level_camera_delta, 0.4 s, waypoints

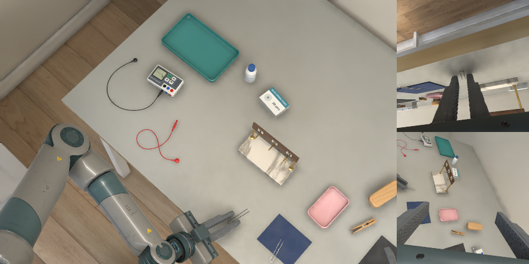R 312 1228 135, -5 56 83, 85 -41 33, 128. L 76 1526 290, 69 57 45, -54 -1 84, 16. Camera 1546, -1 94 33, 100 1 0

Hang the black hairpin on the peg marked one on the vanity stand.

R500500500500500500500 L500506500500500500500
